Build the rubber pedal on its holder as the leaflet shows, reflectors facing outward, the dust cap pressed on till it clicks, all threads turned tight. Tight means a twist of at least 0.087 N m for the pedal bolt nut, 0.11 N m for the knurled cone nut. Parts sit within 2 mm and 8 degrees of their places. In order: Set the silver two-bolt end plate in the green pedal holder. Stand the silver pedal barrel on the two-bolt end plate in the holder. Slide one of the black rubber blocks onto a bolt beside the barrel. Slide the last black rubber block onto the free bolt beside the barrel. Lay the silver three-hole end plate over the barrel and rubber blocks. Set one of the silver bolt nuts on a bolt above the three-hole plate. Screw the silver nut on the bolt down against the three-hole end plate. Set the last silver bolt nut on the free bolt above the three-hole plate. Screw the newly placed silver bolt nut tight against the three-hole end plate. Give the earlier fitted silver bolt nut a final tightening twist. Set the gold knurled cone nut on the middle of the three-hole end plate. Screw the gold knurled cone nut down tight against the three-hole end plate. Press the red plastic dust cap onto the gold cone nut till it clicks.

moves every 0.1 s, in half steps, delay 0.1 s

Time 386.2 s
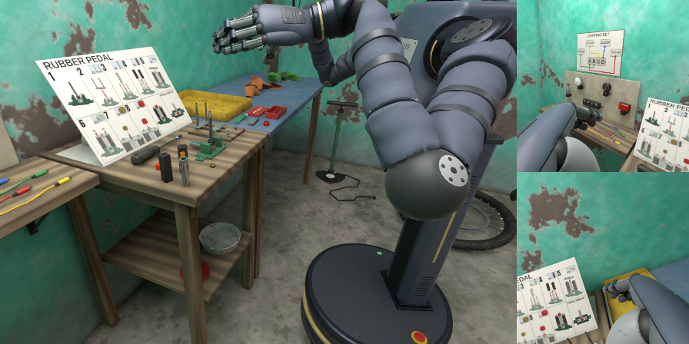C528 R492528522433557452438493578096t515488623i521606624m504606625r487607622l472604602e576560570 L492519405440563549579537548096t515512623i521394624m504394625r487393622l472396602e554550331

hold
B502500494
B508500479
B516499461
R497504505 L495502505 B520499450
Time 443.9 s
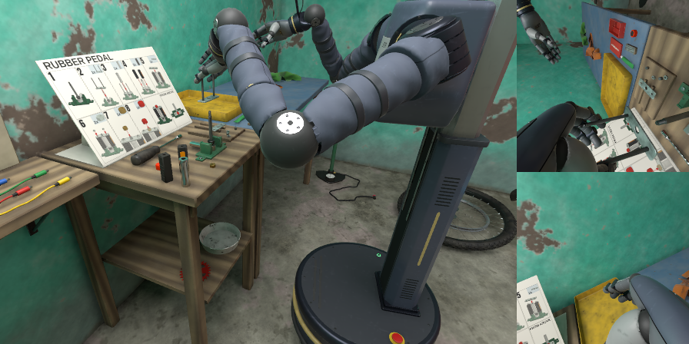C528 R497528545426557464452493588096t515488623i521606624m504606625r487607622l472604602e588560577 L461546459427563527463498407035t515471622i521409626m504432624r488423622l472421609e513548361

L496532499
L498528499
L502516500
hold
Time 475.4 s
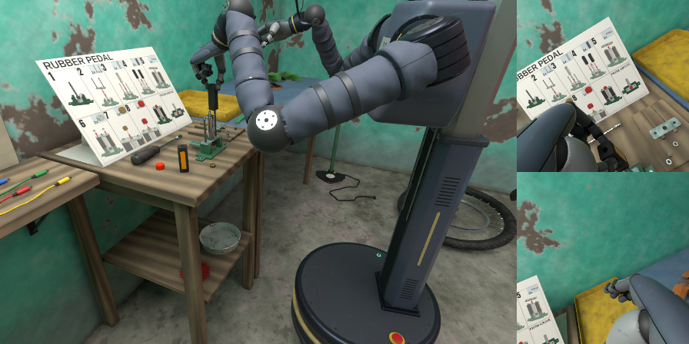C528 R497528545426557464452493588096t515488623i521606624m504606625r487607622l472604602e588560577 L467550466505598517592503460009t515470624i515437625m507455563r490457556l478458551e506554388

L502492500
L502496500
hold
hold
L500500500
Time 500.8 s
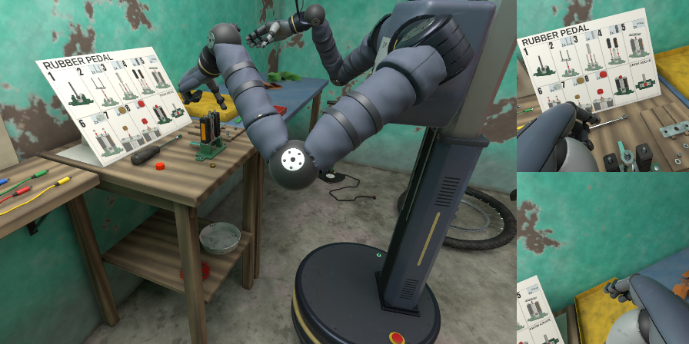C528 R497528545426557464452493588096t515488623i521606624m504606625r487607622l472604602e588560577 L462560453511591540596501471071t515512623i515396624m506457574r490459566l479461560e517565373

L503512547488502503500t500484501i499512501
L504520577481504507500t500484497i500511500
L506528599477506508500t500489492i500507498
L506536608475506508500t501488484i500509488
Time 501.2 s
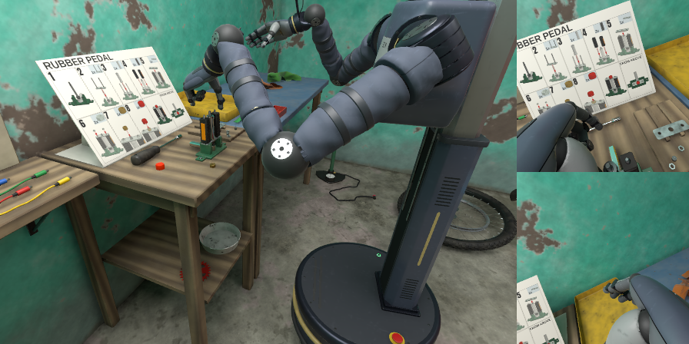C528 R497528545426557465452493588096t515488623i521606624m504606625r487607622l472604602e588560577 L463564465509595530595501468046t515495622i515409626m506457574r490459566l479461560e514564381

L508542607473506509500t501491486i501512482
L508548607474506511500t501489491i502510485
L507554603476506510500t500496497i501508494
L508558591480506509500t500496499i500503499
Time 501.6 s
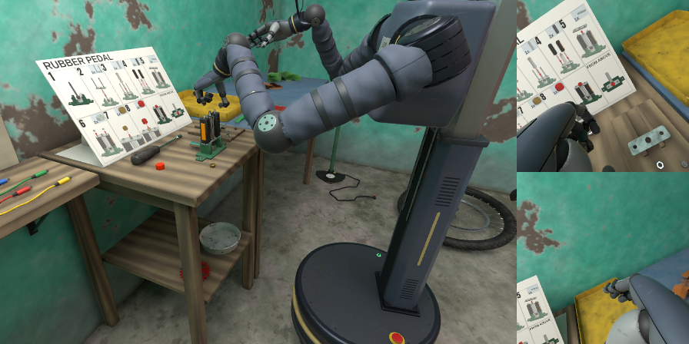C528 R497528545426557465453493588096t515488623i521606624m504606625r487607622l472604602e588560577 L464574488504599511593500464026t517481607i516424608m506457574r490459566l479461560e510561402

L505560573483506508500t500500499
L504556540491502504500t500496499i500503499m500500499r500500499l500500499
L501548514t500501500i500501500m500499500r500501500l500499500
L500528500t500499500i501503499m500500499r500500499l500500499
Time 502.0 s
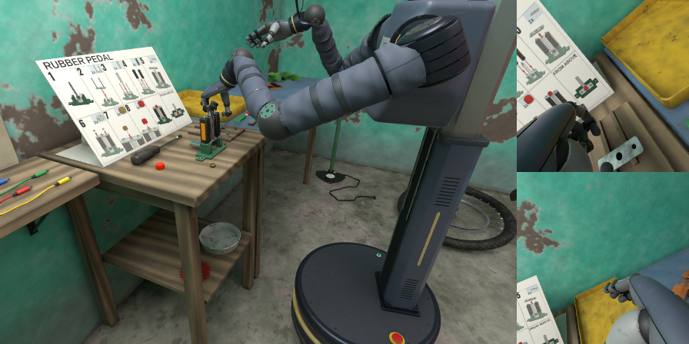C528 R497528545426557464453493588096t515488623i521606624m504606625r487607622l472604602e588560577 L465586501500600499592499461021t516479606i517428607m506457574r490460566l479461559e512560417

L500508498i500501500m500500501r500500501l500500501
Li500502500r499500500
Li499499500r500500501
L500504500i500499500
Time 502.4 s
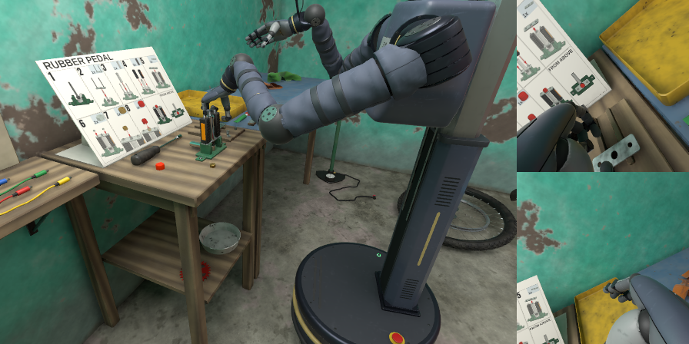C528 R497528545426557464452493588096t515488623i521606624m504606625r487607622l472604602e588560577 L465589501500600500592500461020t516478606i517429607m506457574r490460566l479461560e513561417

L501520498e501502494
L503534497500502500500
L501534498
L502528500
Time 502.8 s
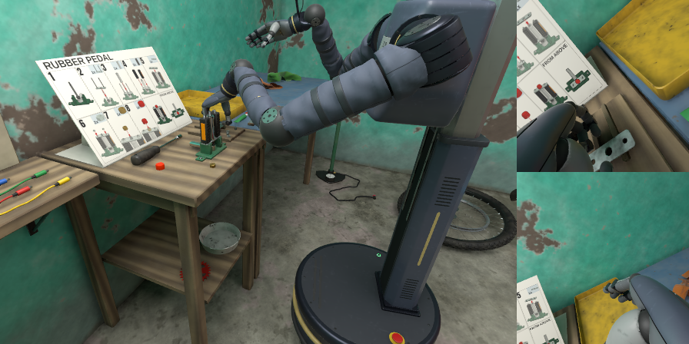C528 R497528545426557464452493588096t515488623i521606624m504606625r487607622l472604602e588560577 L465594500500600500592500460021t516478606i517428607m506457574r490460566l479461560e513562416

hold
L500504500
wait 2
Lt500496500i500504500
Lt501495500
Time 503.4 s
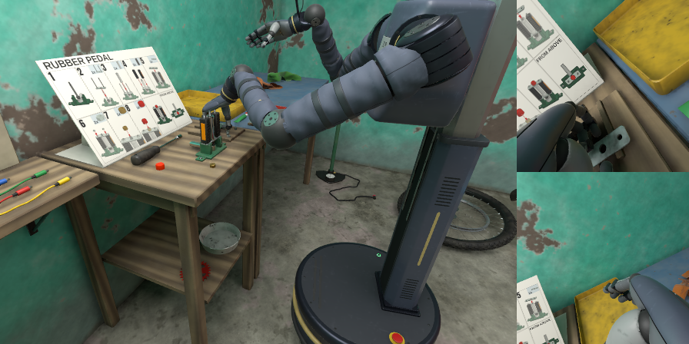C528 R497528545426557464452493588096t515488623i521606624m504606625r487607622l472604602e588560577 L465596500500600500592500460021t516478606i517428607m506457574r490460566l479461560e514564415

Li501505500
Li501505500
Lt500498500
Li500504500
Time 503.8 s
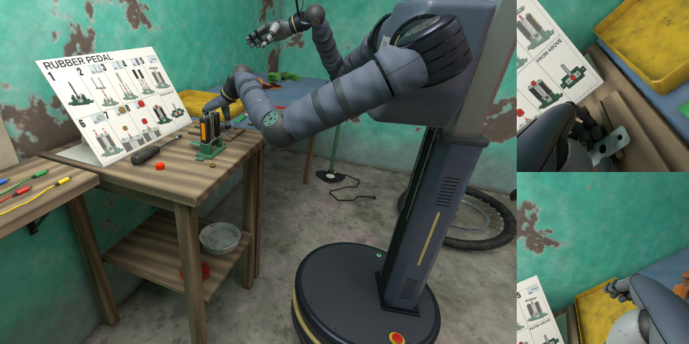C528 R497528545426557464452493588096t515488623i521606624m504606625r487607622l472604602e588560577 L465596500500600500592500460013t517474606i518434607m506457574r490460566l479461560e514564415

Lt500502500i499500500
Lt500499499i500502499m500500499r500500499l500500499
Lt500497499i500503498m500500497r500500497l500500497
Li500504499
Lt501497499i501505499m500500497r500500497l501500497
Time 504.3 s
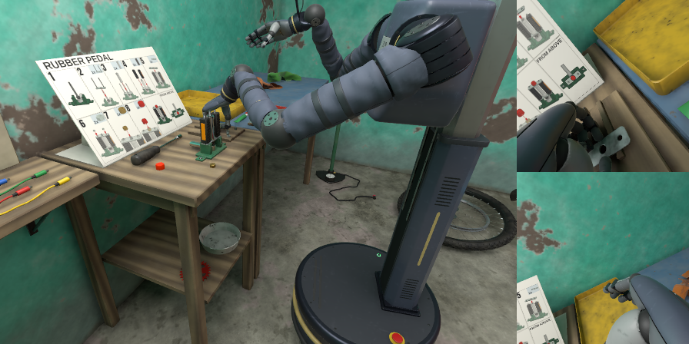C528 R497528545426557464452493588096t515488623i521606624m504606625r487607622l472604602e588560577 L465596500500600500592500460011t517473606i518436607m506457572r490460564l478461558e514564415

Lt500496499i501506498m500500497r500500497
Lt500496498m500500497r500500497l501499498
L500498500t500495498i501507497m500500497r500500497l500499498
L500482500
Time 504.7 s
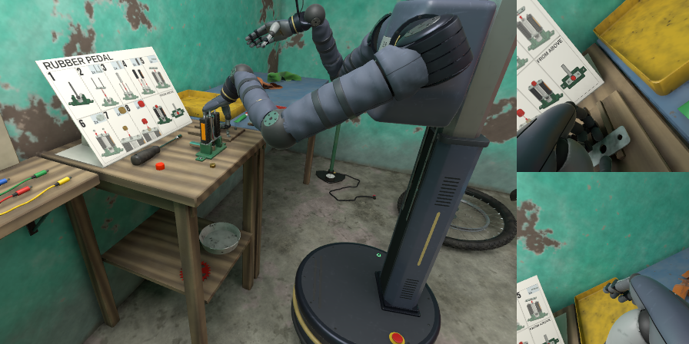C528 R497528545426557464452493588096t515488623i521606624m504606625r487607622l472604602e588560577 L465596500500600500592500460011t517472606i518435608m506456569r491460561l479460555e514564415

L500460500m500500497r500500497l500500498
L501438496
L501424487m500500497r499499498l500499498
L498424466
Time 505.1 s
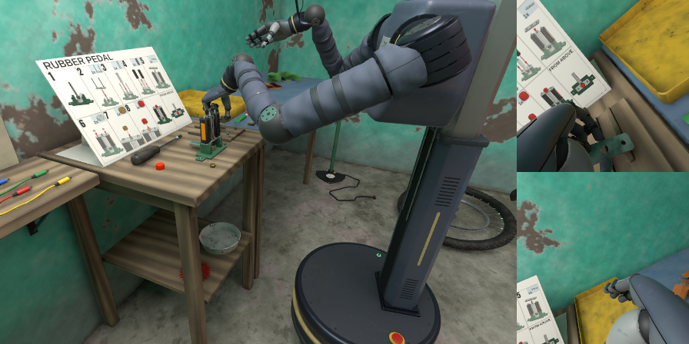C528 R497528545426557464452493588096t515488623i521606624m504606625r487607622l472604602e588560577 L465586500500600500592500460011t518472607i518436608m506456565r491460558l479460553e512561416

L499432445
L499444426m500499499r500499499l500499499
L498454414e483488428
L498462408e478474411
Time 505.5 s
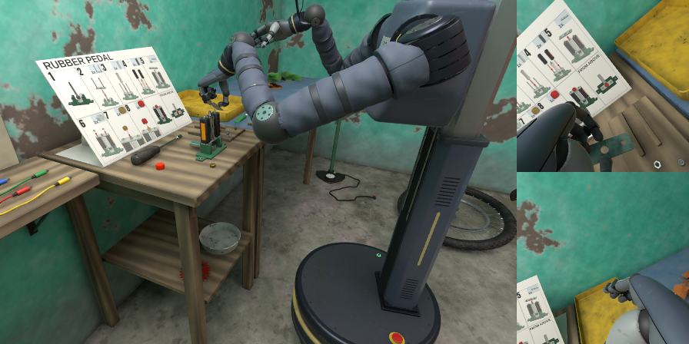C528 R497528545426557464452493588096t515488623i521606624m504606625r487607622l472604602e588560577 L465571484500600500592500460011t518472607i518436608m506456563r490459556l478458551e508557403

L498466406t500495497r500498499e487476411
L498472406e501488418
L499480412
L499500436
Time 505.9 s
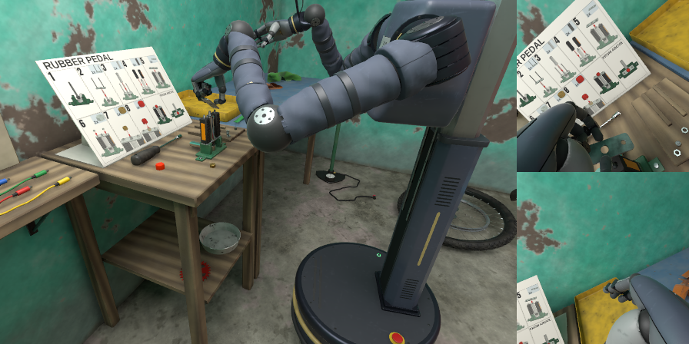C528 R497528545426557464452493588096t515488623i521606624m504606625r487607622l472604602e588560577 L465565466500600500592500460011t518472607i518436608m506455563r490457556l478458551e506554389

L500518465
L499516486
hold
hold
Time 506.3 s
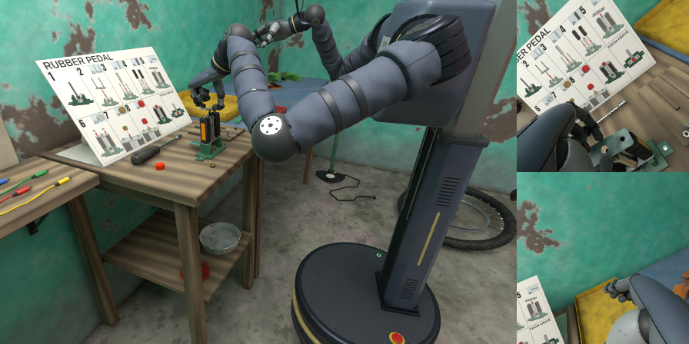C528 R497528545426557464452493588096t515488623i521606624m504606625r487607622l472604602e588560577 L465567459500600500592500460011t518472607i518436608m506455563r490457556l478458551e509555380

hold
L500500500507502496500
L500502498515504492500
L500502498518504491500
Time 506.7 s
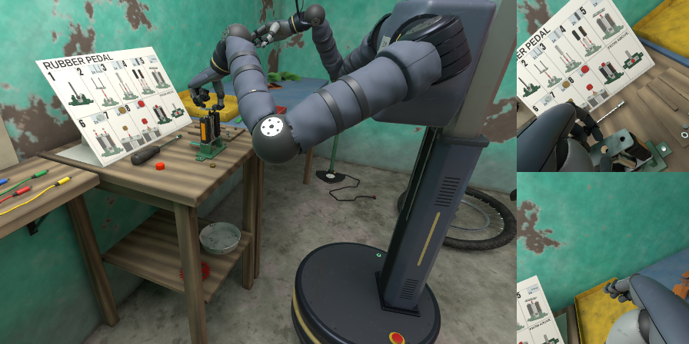C528 R497528545426557464452493588096t515488623i521606624m504606625r487607622l472604602e588560577 L465567459502600504591500459011t518472607i518436608m506455563r490457556l478458551e509556380

L500502498520502491500
L500502498518502491500
L500502498517502492500
hold
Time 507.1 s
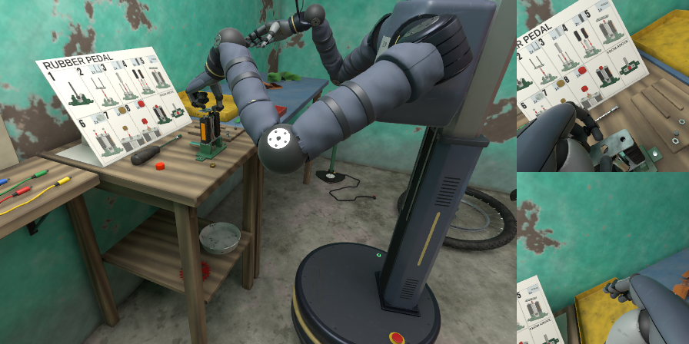C528 R497528545426557464452493588096t515488623i521606624m504606625r487607622l472604602e588560577 L465568460509598518590499457011t518472607i518436608m506455563r490457556l478458551e512559376

L500500500504500499500
hold
hold
hold
L502498500500500498500
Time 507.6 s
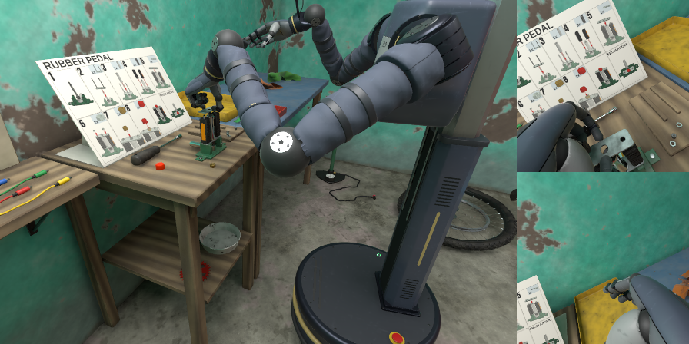C528 R497528545426557464452493588096t515488623i521606624m504606625r487607622l472604602e588560577 L465568460510597521590500457011t518472607i518436608m506455563r490457556l478458551e513560375

L504498499501500496500
L502500500
hold
L500502500
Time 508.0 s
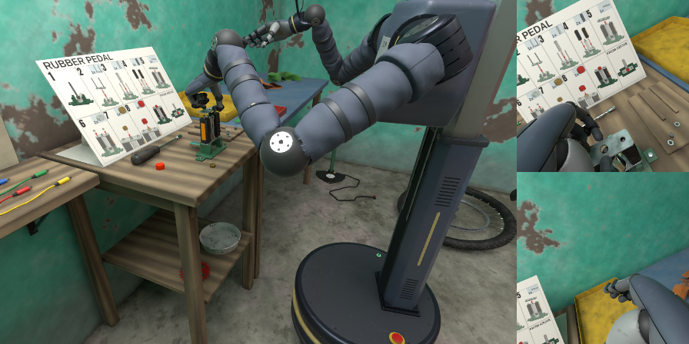C528 R497528545426557464452493588096t515488623i521606624m504606625r487607622l472604602e588560577 L465568460512597521590498457011t518472607i518436608m506455563r490457556l478458551e513560376

L500504500
hold
hold
hold
L500502500t498495497
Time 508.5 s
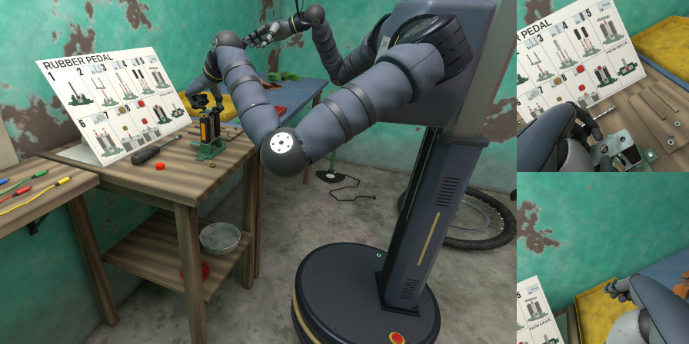C528 R497528545426557464452493588096t515488623i521606624m504606625r487607622l472604602e588560577 L465569460512597521590498457011t518472607i518436608m506455563r490457556l478458551e513561375

L500504500500500498500
L500504500
L500504500
L500506500
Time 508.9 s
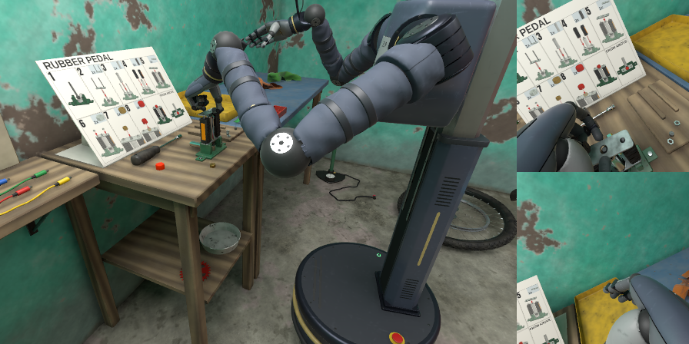C528 R497528545426557464452493588096t515488623i521606624m504606625r487607622l472604602e588560577 L465569460513597521590497457011t516472607i517435608m506455563r490457556l478458551e513561376

L502508500
hold
L500508500
hold
hold
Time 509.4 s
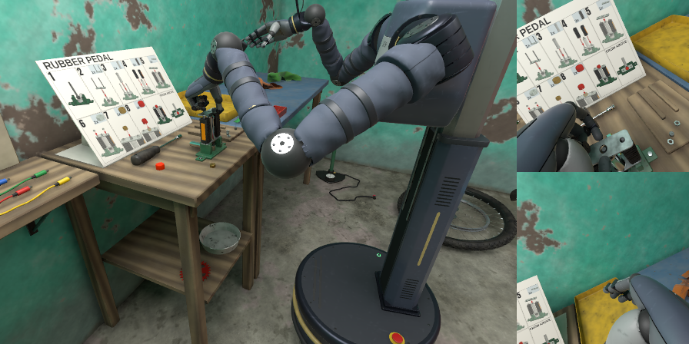C528 R497528545426557464452493588096t515488623i521606624m504606625r487607622l472604602e588560577 L465569460513597521590498457011t516472606i517435608m506455563r490457556l478458551e513561375

L500502500
L500496500500500500500
L502496500500494502500
L502494500501490506500
L502496501501492504500
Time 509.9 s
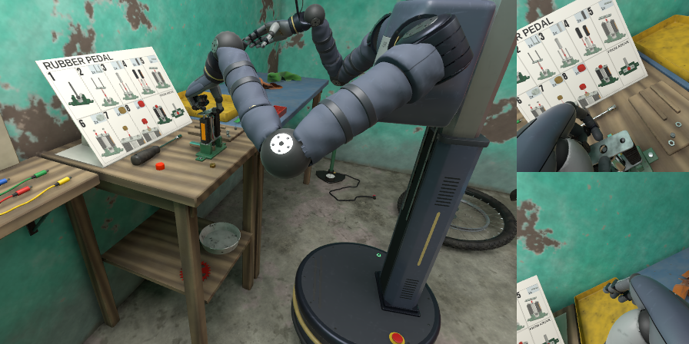C528 R497528545426557464452493588096t515488623i521606624m504606625r487607622l472604602e588560577 L465569460511597522592499460011t516472607i517435608m506455563r490457556l478458551e513561376

hold
hold
hold
hold
L500498500500498500500
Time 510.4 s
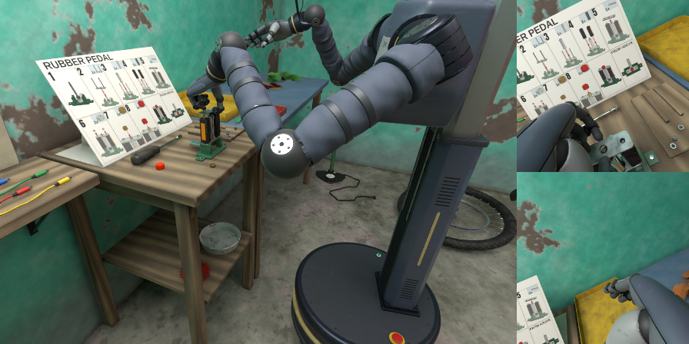C528 R497528545426557464452493588096t515488623i521606624m504606625r487607622l472604602e588560577 L465569460509597522593500462011t516472607i517435608m506455563r490457556l478458551e514561376

L500500500500496498500t501495497
hold
L500504500
L500504498
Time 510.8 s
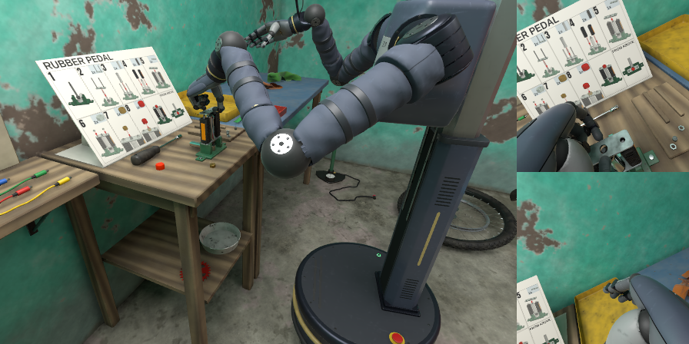C528 R497528545426557464452493588096t515488623i521606624m504606625r487607622l472604602e588560577 L465569460510597522593499464011t517472607i517435608m506455563r490457556l478458551e513561376

L501506498
L500506500
L500504500
L500502500
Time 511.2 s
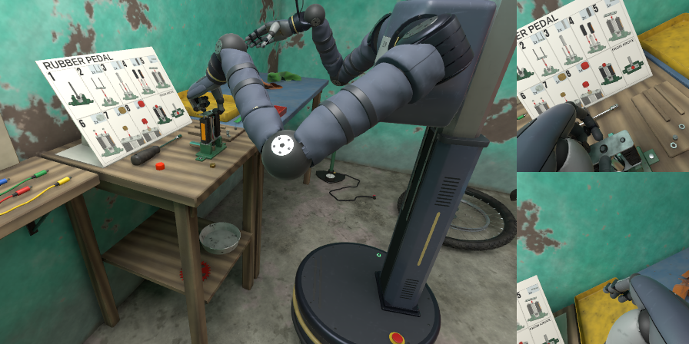C528 R497528545426557464452493588096t515488623i521606624m504606625r487607622l472604602e588560577 L465570460510597522593499464011t517472606i517435608m506455563r490457556l478458551e514562376

hold
hold
L500500500500502502500
L500498498500506502500
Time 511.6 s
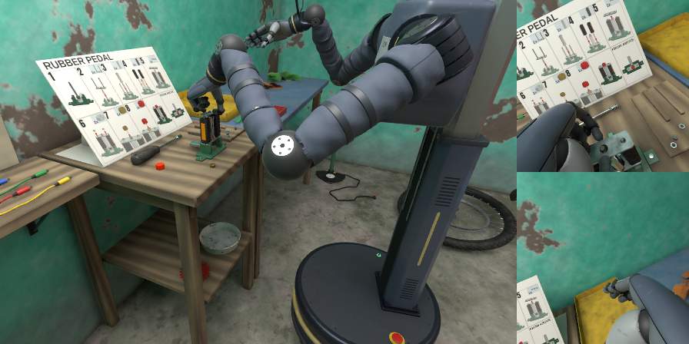C528 R497528545426557464452493588096t515488623i521606624m504606625r487607622l472604602e588560577 L465570460510597522593499464011t517472606i517435608m506455563r490457556l478458551e514562376

L500500498502504500500
L500502500
L502506500502500500500
L502504500502500500500
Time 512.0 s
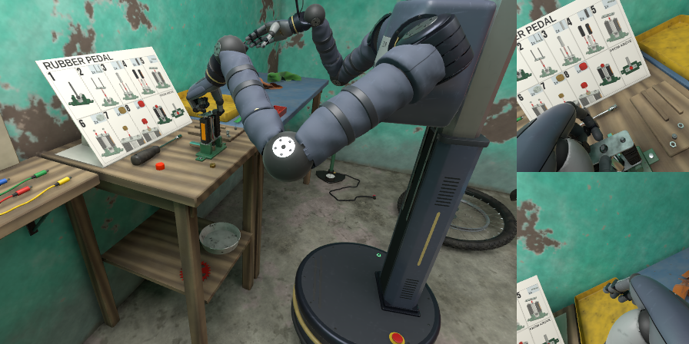C528 R497528545426557464452493588096t515488623i521606624m504606625r487607622l472604602e588560577 L465571460510597523592500462011t517472606i517435608m506455563r490457556l478458551e514562375

L500502500502500500500
hold
hold
hold
